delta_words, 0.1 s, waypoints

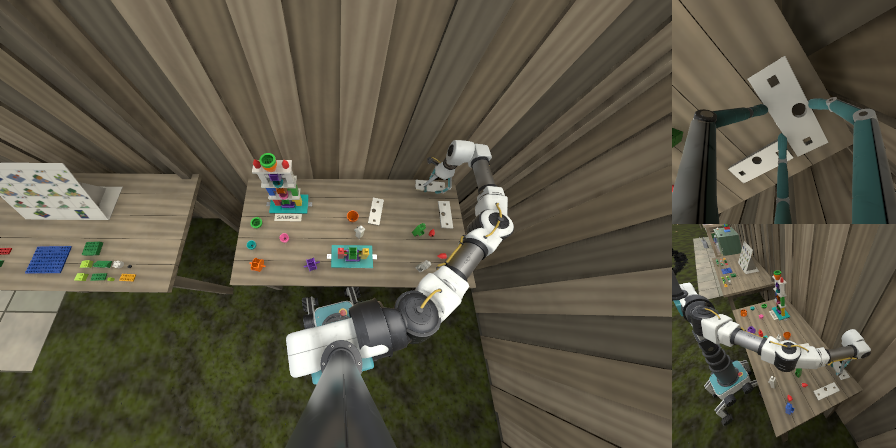R 488 1022 589, 0 100 0, 92 0 40, 62, tips 0 -34 198, 42 24 200, -28 13 198. Base. Camera 1080, -1 93 36, 100 1 0

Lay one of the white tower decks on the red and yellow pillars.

R left 92 up 38 near 36 cw 34 close 14t500511497i473482495m515501497 B500500500
